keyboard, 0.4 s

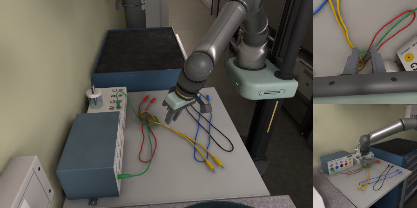R 35 490 614, -31 93 18, -73 -11 -68, 20. Camera 587, -2 57 82, 100 3 0

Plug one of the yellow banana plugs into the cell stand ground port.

> d61 f9 s41 k12 e4 l10
